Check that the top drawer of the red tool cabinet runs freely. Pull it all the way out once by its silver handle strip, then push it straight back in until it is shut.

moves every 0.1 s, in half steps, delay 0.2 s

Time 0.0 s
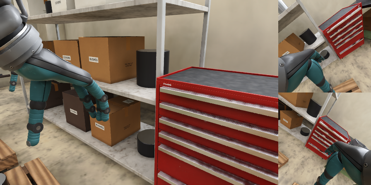C518 R466538323500600500564500577096t515488623i521606624m504606625r487607622e443447224 L403542405499600500436499423096t515512623i521394624m504394625r487393622e308515426

hold
B504500503
B514500512
B527500525
B541499537
B552498546
B560496553
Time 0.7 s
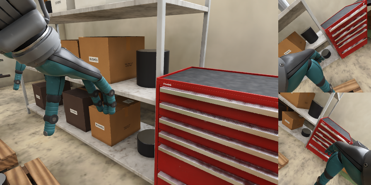C518 R470538335500600500560500580096t515488623i521606624m504606625r487607622e448447232 L403542413499600500440499420096t515512623i521394624m504394625r487393622e307515429

B564494557
B564491557
B560489554
B553488549
B543488541
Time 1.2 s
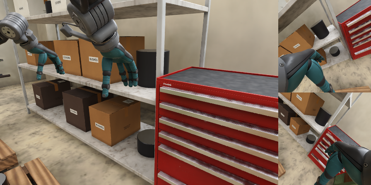C518 R483538385500600500543500590096t515488623i521606624m504606625r487607622e481447277 L402542449499600500457500410096t515512623i521394624m504394625r487393622e304515445

B531490530
B518494518
hold
hold
hold
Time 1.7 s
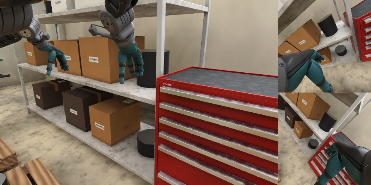C518 R488538413500600500533500595096t515488623i521606624m504606625r487607622e500447310 L400542467499600500467500406096t515512623i521394624m504394625r487393622e304515453

hold
hold
hold
hold
R512510503501486489500t500509501i500491501m500491500r500491500
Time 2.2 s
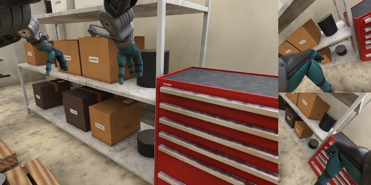C518 R488538411500600500533500594096t515488623i521606624m504606625r487607622e500447310 L400542466499600500467499406096t515512623i521394624m504394625r487393622e303515452

R529520505504472476500t500512501i500488501m500488500r500488500
R546534507506456462500t500513501i500486501m500488500r500488500
R559542507506448449500t500512500i500489500m500488500r500488500
R565546507502446442500t500502500i500499500m500499500r500494500
R569546506500448439500t500513500i500494500m500496500r500494500
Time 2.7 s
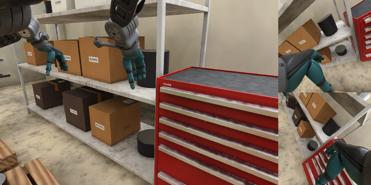C518 R495543413519598505509493599077t515501624i521592626m504594625r488594622e501449310 L400542466499600500467499406096t515512623i521394624m504394625r487393622e303515453

R569546506499452437500t500505500i500496500m500495500r500496500
R569546504496456434500t500504500i500496500m500495500r500496500
R571546505493460434500t500499500i500498500m500495500
R572546504489462435500t501514499i500493500
R573544505486466434500t500500499i500500499m500499500
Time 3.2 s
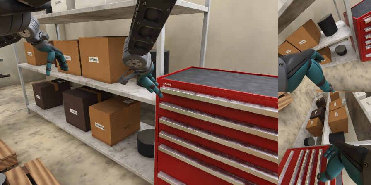C518 R515554415564574522463504593061t515510625i521585626m504586625r488585622e507461311 L400542466499600500467499406096t515512623i521394624m504394625r487393622e303515453

R575544507483468434500t500498500i500501500m500499500
R576542509479468435500
R577542507476470435500
R579540509472470436500
R579538509469472438500
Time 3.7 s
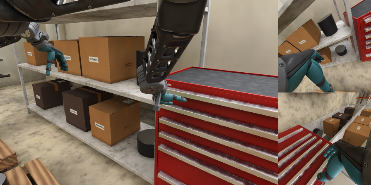C518 R536564417586533538450544575059t515510624i521585626m504584625r488585622e512475314 L400542466499600500467499406096t515512623i521394624m504394625r487393622e303515453

R581534512464470439500
R581532515458470441500
R577526520456472445500
R571522525456472451500
R562516527458472457500
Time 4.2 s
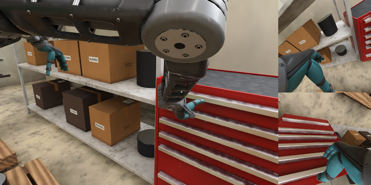C518 R557572421582501557470586542060t515510625i521584626m504584625r488585622e513494314 L400542466499600500467499406096t515512623i521394624m504394625r487393622e303515453

R557510529460474463500
R542504528465480472500
R529502523473484478500
R516500513483490488500
R507502505
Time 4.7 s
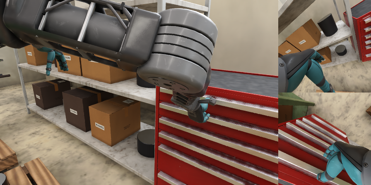C518 R570575429567499574496600506060t515510625i521584626m504584625r488585622e512508320 L400542466499600500467500406096t515512623i521394624m504394625r487393622e303515453

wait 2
R500498500
hold
R500498500499500498500
R500498497
hold
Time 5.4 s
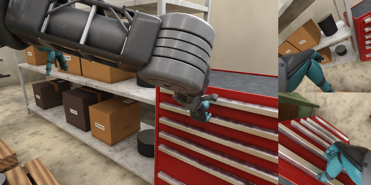C518 R572576430565500576499600500060t515510625i521584626m504584625r488585622e512508322 L400542466499600500467499406096t515512623i521394624m504394625r487393622e303515453

hold
hold
R509498511t500502500i500498500m500497500r500498500
R519494523501498502500t500505500i500496500m500495500r500495500
R531490539m500495500
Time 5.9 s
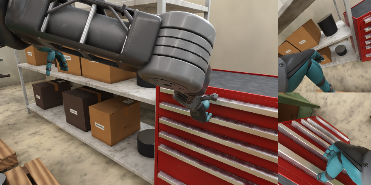C518 R572575430565500576500600500060t515510625i521584626m504584625r488585622e512508322 L400542466499600500467499406096t515512623i521394624m504394625r487393622e303515453

R537492547t500504500i500496500m500495500r500495500
R536496545t500504500i500495500m500495500r500495500
R530500538t500504500i500495500m500495500r500495500
R523500525t500504500i500495500m500495500r500495500
R517500518t500504500i500494500m500495500r500495500
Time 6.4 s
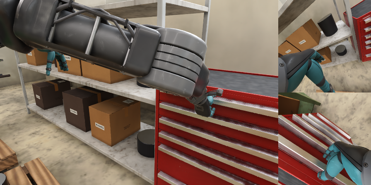C518 R579574439564500577500600500048t515515625i521579626m504577625r488578622e511513331 L400542466499600500467500406096t515512623i521394624m504394625r487393622e303515453

R509500511t500504500i500494500m500495500r500495500
Rt500504500i500494500m500495500r500495500
Rt500505500i500494500m500495500r500495500
Rt500505500i500494500m500495500r500495500
Rt500505500i500494500m500495500r500495500
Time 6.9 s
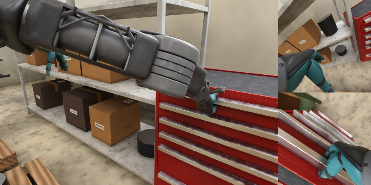C518 R583574444564500576500600500034t515521625i521570626m504569625r488571622e511515336 L400542466499600500467499406096t515512623i521394624m504394625r487393622e303515453

Rt500505500i500494500m500495500r500495500
Rt500505500i500493500m500495500r500495500
Rt499505500i500493500m500495500r500495500
Rt499500500i500493500m500494500r500495500
Ri500493500m500494500r500495500
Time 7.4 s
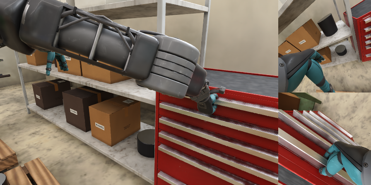C518 R583574444564500576500600500018t516528625i521561626m504562626r488563622e511515336 L400542466499600500467499406096t515512623i521394624m504394625r487393622e303515453

Ri500498499m500494499r500495500
Rm500494499r500495500
Rt502520495i499486495m500496498r500491500
Rt504535486i498478491m500494496
Rt506544477i498471486m501491494r501491497
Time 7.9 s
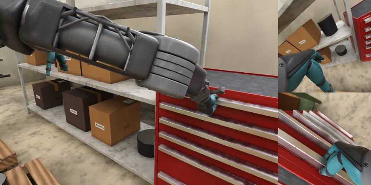C518 R583574444565500576500600500013t515527625i521557626m504553625r488555622e511516336 L400542466499600500467499406096t515512623i521394624m504394625r487393622e303515453

Ri497471485r502491495
R495500491t505543478i496470485m500495498r502490495
R484500480r501492496
R470500462r501493497
R455500444
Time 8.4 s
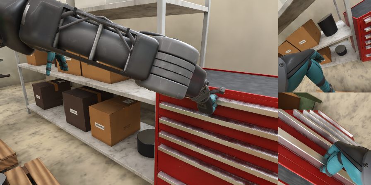C518 R583574444565499576500600501004t515531624i521554626m505547621r488551622e511516336 L400542466499600500467500406096t515512623i521394624m504394625r487393622e303515453

R440502428
R431500414
R428500409
R424500407
R424500407
